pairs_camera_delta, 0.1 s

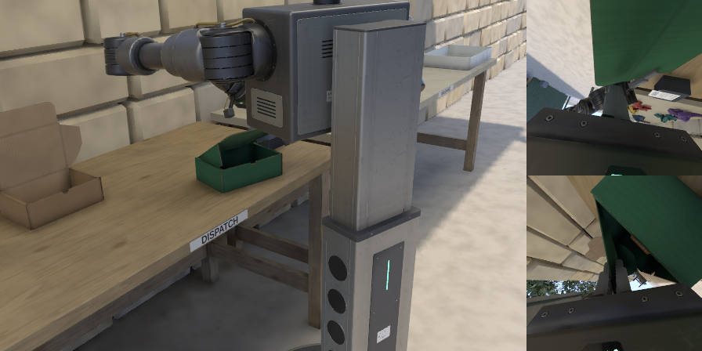R -14 -126 1710, -94 34 -8, 35 93 -7, 8. L 9 -180 1622, 59 54 60, -61 -18 77, 0. Base. Camera 645, -3 -93 -37

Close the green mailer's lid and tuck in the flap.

R: position x=+0 y=+0 z=+1 rotation rx=-0.5 ry=+0.0 rz=+0.4 grip=-7 | L: position x=+1 y=+3 z=-1 rotation rx=+0.9 ry=-0.2 rz=+0.6 | base forward=+0 left=+0 turn_left=+0.0
